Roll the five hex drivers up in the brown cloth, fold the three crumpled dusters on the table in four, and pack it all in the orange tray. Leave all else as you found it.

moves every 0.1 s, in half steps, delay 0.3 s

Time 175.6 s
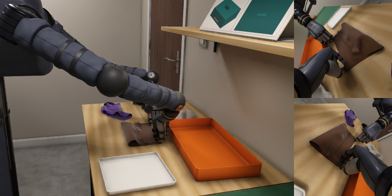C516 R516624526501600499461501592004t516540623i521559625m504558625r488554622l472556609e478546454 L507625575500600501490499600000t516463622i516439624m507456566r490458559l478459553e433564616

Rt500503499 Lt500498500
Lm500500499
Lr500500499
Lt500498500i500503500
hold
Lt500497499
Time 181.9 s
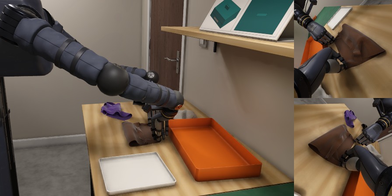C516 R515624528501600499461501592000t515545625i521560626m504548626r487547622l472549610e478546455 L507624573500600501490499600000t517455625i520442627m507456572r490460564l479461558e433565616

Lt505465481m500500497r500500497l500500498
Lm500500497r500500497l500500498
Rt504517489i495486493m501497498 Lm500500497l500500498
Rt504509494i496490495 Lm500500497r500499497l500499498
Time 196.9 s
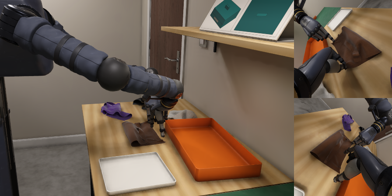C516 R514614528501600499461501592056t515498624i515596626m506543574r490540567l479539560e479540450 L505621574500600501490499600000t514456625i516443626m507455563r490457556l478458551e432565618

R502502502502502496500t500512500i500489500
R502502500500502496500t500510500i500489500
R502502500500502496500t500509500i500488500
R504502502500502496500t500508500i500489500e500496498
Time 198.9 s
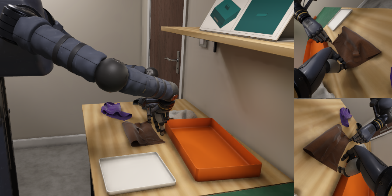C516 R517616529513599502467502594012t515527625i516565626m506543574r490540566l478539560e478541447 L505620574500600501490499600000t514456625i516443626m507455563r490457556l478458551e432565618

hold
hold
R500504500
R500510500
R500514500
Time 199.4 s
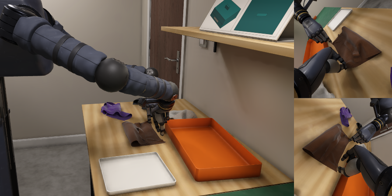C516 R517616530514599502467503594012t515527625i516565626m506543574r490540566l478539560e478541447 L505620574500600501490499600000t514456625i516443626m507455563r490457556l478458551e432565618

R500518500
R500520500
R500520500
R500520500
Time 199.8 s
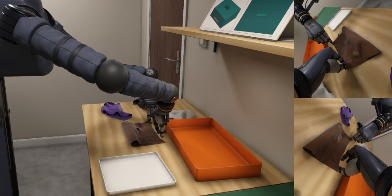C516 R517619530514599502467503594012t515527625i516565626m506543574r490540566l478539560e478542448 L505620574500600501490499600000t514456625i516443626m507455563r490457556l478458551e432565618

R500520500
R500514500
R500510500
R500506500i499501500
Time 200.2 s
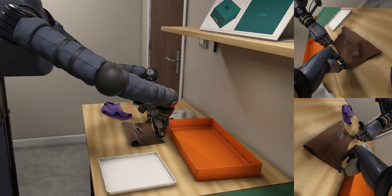C516 R517624530514599502467503594012t515527625i516565626m506543574r490540566l478539560e477545450 L505620574500600501490499600000t514456625i516443626m507455563r490457556l478458551e432565618

Ri499502500
hold
Ri499503500
Rt500505500i500498501
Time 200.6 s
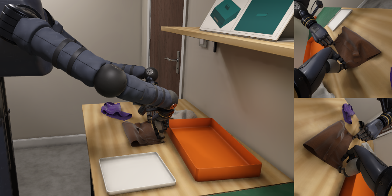C516 R517624530514599503467502594012t515527625i515565625m506543574r490540566l478539560e477545450 L505620574500600501490499600000t514456625i516443626m507455563r490457556l478458551e432565618

Rt500506500i500497501
Rt500506500
Rt500506500i500493500
Rt500505500i501493500
Rt500505499i501492499
Rt500505500i501491499
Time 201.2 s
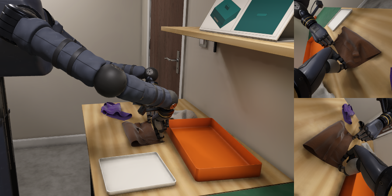C516 R517624530514599503467502594005t515533625i515563626m506543574r490540566l478539560e477545450 L505620574500600501490499600000t514456625i516443626m507455563r490457556l478458551e432565618

Rt500505500i501492499
Rt500504500i501492498
Rt500506500i501492498
Rt500507499i501496499
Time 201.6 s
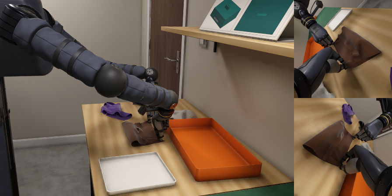C516 R517624530514599503467502594000t515539625i516556627m506543574r490540566l478539560e477545450 L505620574500600501490499600000t514456625i516443626m507455563r490457556l478458551e432565618

Rt501508497i502490497r500500499
Rt502519492i504478491m500500497r500500497l501500498
Rt503529486i506468485
Rt503531485i506467483m500500497r500500497l501500497
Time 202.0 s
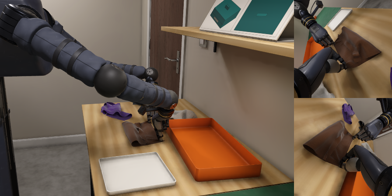C516 R517624530514599503467502594000t515540626i516556627m506543574r490540566l478539560e477545450 L505620574500600501490499600000t514456625i516443626m507455563r490457556l478458551e432565618

Rm501500497r500500497
Rm501500497l500500498
Rm500500497r500500497l500500498
Rm500500497l500500498
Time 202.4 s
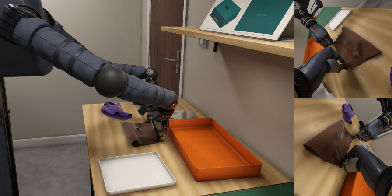C516 R517624530514599503467502594000t515540625i516554626m506543571r491540562l479539557e477545450 L505620574500600501490499600000t514456625i516443626m507455563r490457556l478458551e432565618

Rm500500497r500500497l500501498
Rm500500497l500501498
Rm500500497r499501498l500501498
Rm500501498l500501498
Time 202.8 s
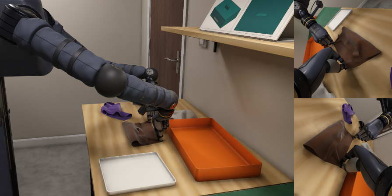C516 R517624530514599503467502594000t515540625i516554626m506543567r491540559l479540554e477545450 L505620574500600501490499600000t514456625i516443626m507455563r490457556l478458551e432565618

Rm500501498r500501499
Rr500501499l500501499
Rt503530486i506469485m500501499
Rt503528487i506471486r500501499 L500500500
R498502496t503527488i505472487r500501499
R498498496t503526489i505473488 L498498500
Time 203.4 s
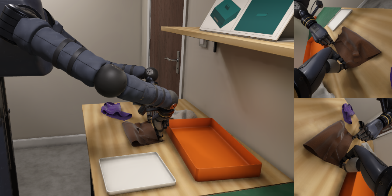C516 R517624530514599503467502594000t515540625i516554626m506545563r490542557l478542551e477545450 L505620574500600501490499600000t514456625i516443626m507455563r490457556l478458551e432565618

R496494498t503525489i505474488r499501499 L498496498
R494486500t501519493i503481492 L498496498
R492482499t501513495i502486495 L496494498
R492480499t500513496 L494492498
R492480499500502500500i500486495 L494492498
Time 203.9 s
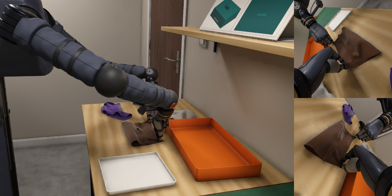C516 R516623530514599502467503594000t516540625i517554626m506545563r490543556l478542551e477545449 L505620573500600501490499600000t514456625i516443626m507455563r490457556l478458551e431565618

R490478499 L492490497500498496500
R488480499502504500500e499484482 L490488497500494494500
R488482497502504498500t502512496e499482480 L488486497501492492500
R486482497502504498500 L486484495501490490500
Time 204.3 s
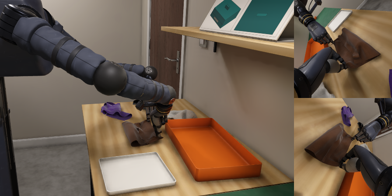C516 R515619530514599502468502595000t514540625i516554626m506545563r489543556l478542551e477542446 L504618573501600501490499599000t514456625i516443626m507455563r490457556l478458551e430565620

R486482497502506498500 L484484497501490488500
R486484497502506498500 L484482497501490488500
R484484497502506498500 L484484497501490488500
R484482497 L484484495501490490500
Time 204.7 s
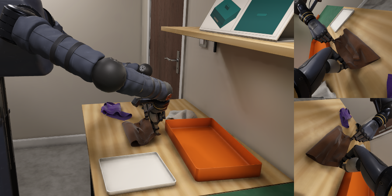C516 R512615529515599503471501596000t514540625i516554626m506545563r489543556l478542551e477539442 L501615572508600502483499599000t514456625i516443626m507455563r490457556l478458551e424567624

R484484497502504500500 L482484495501492492500
R484486497 L482486495500494494500
R482488497502502500500 L482488495
R482490495 L482490495
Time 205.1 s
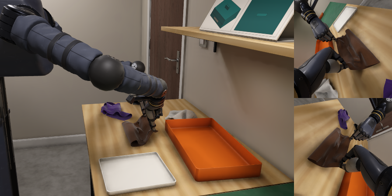C516 R509611528516599504475500597000t514540625i516554626m506545563r489543556l478542551e476537438 L498611571515599504476500597000t514456625i516443626m507455563r490457556l478458551e418568628

R480492495 L480492497
R478492496 L480492495
R480492495 L480490497
R482492495 L482492497
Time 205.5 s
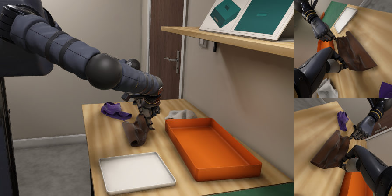C516 R505609527516599505476499597000t514540625i516554626m506545563r489543556l478542551e475535435 L494609570516599504475500597000t514456625i516443626m507455563r490457556l478458551e415568630

R486492497 L486494497
R490494497 L488496497
R494496498 L492496497
R496498500
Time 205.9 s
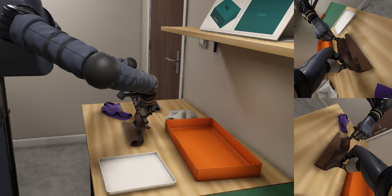C516 R501607526516599505475500597000t514540625i516554626m506545563r489543556l478542551e474534432 L491607569517599504475500597000t514456625i516443626m507455563r490457556l478458551e412569631

L498498500
hold
hold
hold
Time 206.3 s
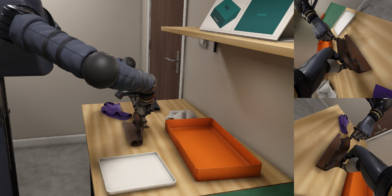C516 R500607526516599505475500597000t514540625i516554626m506545563r489543556l478542551e474534431 L489607569516599504475500597000t514456625i516443626m507455563r490457556l478458551e412568632

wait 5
R498498498 L498498500
L498496500
R496494498 L496494500
R494492498 L494492500
R494490498 L494492500
R494490498 L492492499
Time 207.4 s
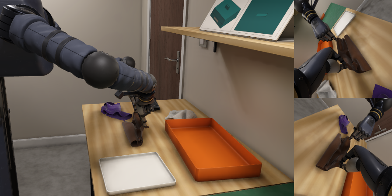C516 R500606526516599505475499597000t514540625i516554626m506545563r489543556l478542551e473534431 L489606569516599504475500597000t514456625i516443626m507455563r490457556l478458551e412568632

R492490497e500486494 L492490499
R492490497 L492490499
R492490497 L492490499
R492490495 L492490499
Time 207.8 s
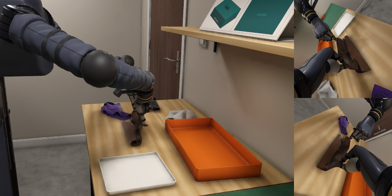C516 R498604525516599505475499597000t514540625i516554626m506545563r489543556l478542551e473532430 L487604569516599504475500597000t514456625i516443626m507455563r490457556l478458551e411568633

R492490495 L492488499
R494490498 L492488499
R494490498 L492490499
R492490497 L494490500
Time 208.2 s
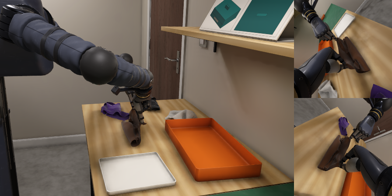C516 R497602525516599505475499597000t514540625i516554626m506545563r489543556l478542551e473531428 L486602569517599504475500597000t514456625i516443626m507455563r490457556l478458551e410567634

R492490497 L494492502
R494492498 L494492502
R496494498 L494494500
R498496498
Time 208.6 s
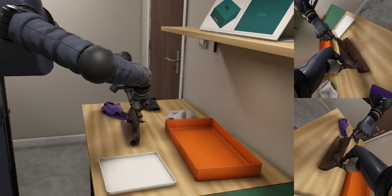C516 R495600524516599505475499597000t514540625i516554626m506545563r489543556l478542551e472530427 L485600569516599504475500597000t514456625i516443626m507455563r490457556l478458551e410567634

L500498500
L500498500
hold
hold
